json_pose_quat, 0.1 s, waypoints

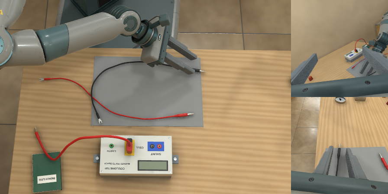R 560 -145 822, 57 48 -66, 64 -77 0, 36. L 559 78 1101, 37 -92 -7, -92 -36 -16, 128. Camera 912 -635 1997, -28 25 -93, 63 77 2
{"right": {"position": [0.560, -0.145, 0.822], "rotation": [0.141, -0.857, -0.311, -0.385], "gripper": 0.036}, "left": {"position": [0.559, 0.078, 1.101], "rotation": [0.334, 0.572, -0.457, 0.594], "gripper": 0.128}}

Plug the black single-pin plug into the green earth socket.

{"right": {"position": [0.568, -0.139, 0.807]}, "left": {"position": [0.559, 0.079, 1.101]}}
